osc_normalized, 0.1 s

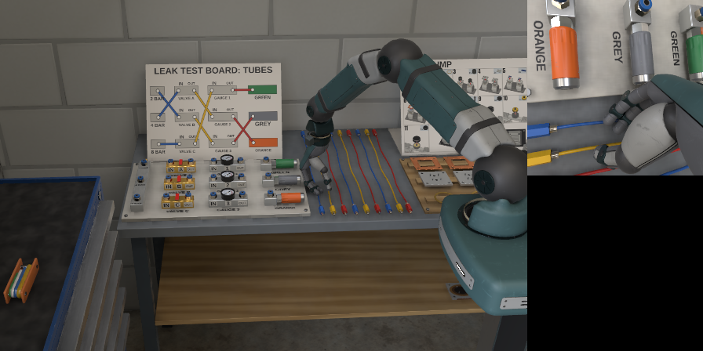R 327 -487 827, -42 44 -80, 55 -58 -60, 25, tips 15 26 124, 24 67 125, 6 66 125. Base. Camera 595 1037 1797, -6 -85 -52, -100 6 0

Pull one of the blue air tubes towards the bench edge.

[-0.001, 0.048, 0.000, -0.004, -0.002, -0.001, 0.41, 0.000, 0.000, 0.000, 0.000, 0.000, 0.000, 0.000, 0.000, 0.000, 0.000, 0.000, 0.000]
